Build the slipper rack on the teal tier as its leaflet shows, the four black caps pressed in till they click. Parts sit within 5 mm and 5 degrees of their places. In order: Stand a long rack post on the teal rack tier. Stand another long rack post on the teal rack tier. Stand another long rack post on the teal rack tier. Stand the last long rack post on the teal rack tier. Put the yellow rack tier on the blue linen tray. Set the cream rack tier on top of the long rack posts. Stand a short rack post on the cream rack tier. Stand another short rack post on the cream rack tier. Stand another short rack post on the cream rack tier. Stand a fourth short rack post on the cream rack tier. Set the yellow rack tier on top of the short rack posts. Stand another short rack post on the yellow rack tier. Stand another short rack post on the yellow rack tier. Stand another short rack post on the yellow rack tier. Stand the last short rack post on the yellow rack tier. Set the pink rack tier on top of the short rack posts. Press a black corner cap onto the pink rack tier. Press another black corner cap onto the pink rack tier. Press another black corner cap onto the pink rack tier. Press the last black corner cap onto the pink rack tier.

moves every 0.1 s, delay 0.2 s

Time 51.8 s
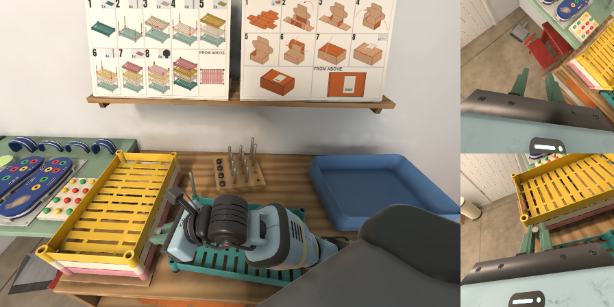C540 R456611306420558517520500598011e566619292 L357577238469580551586500552035e396509140 E473540

R500507500
R500508500
R500509501
R500508501
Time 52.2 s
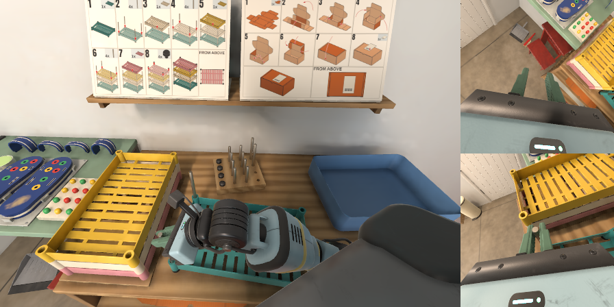C540 R456614306420558516520500598011e568619290 L357577238469580551586500552035e395509140 E473540

R500506500
R499504500
hold
hold
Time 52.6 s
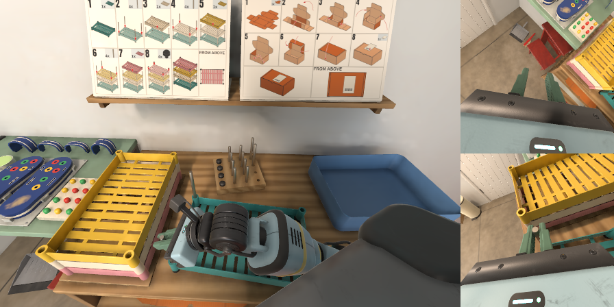C540 R456617306420558516520500598011e569620289 L357577238469580551586500552035e395509140 E473540

R500500500
hold
R500500500500500500517
R500499500
R501497500
R508493499
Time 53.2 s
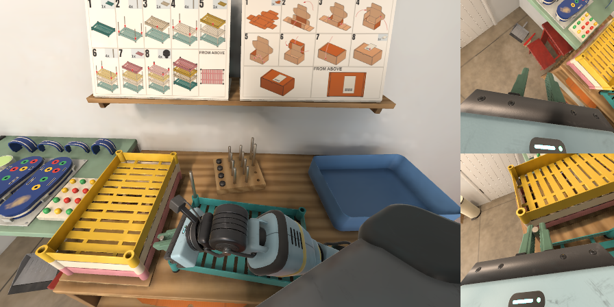C540 R456617306420558516520500598018e569620289 L357577238469580551586500552035e395509140 E473540

R515489498501500500500
R519487497
R521487498
R522490507500502500500
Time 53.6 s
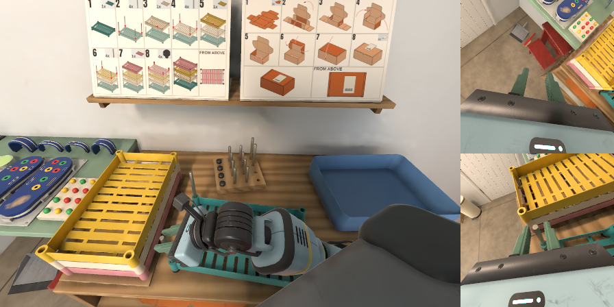C540 R460614306420558517520500598028e571619289 L357577238469580551586500552035e396509140 E473540

R524494518500505501500
R527499530500508502500
R530502539500511502500e533489500
R531503545501512502500e532488500
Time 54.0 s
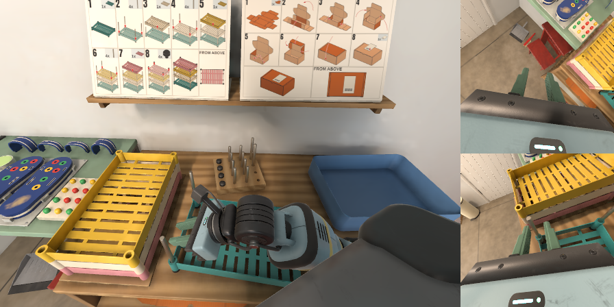C540 R469610309420557520524499597028e580617290 L357577238469580551586500552035e396509140 E473540

R531504546501512502500
R531505545501512502500
R531504545501512502500
R531504546501512502500
